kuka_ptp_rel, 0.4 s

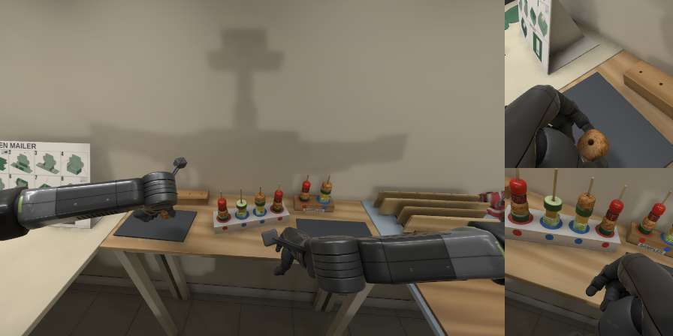R joints 91 33 -101 131 -138 74 -65, 381 -4 91, 0 34 -94, 100 -1 0, 30, tips 15 16 124, 15 78 126, 6 44 74, -10 40 66, -22 39 59. L joints 97 61 -104 116 50 -97 144, 474 360 103, 34 -5 -94, -15 -99 0, 19, tips 15 -21 125, 15 -67 126, 7 -44 65, -10 -41 58, -22 -41 53. Torso joints 334. Base. Camera 88 15 548, 83 14 -54, 16 -99 0

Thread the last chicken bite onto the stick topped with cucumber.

R: PTP_REL {A1 0.20, A2 0.24, A3 0.09, A4 0.33, A5 0.18, A6 0.10, A7 0.01}
L: PTP_REL {A1 0.75, A2 -15.01, A3 4.49, A4 -3.36, A5 6.86, A6 -9.10, A7 7.62}
L: GRIP(4.4)
L: SET_ring({ring_x 0.1, ring_y -2.6, ring_z -1.2})
SET_torso({t1 -0.8})
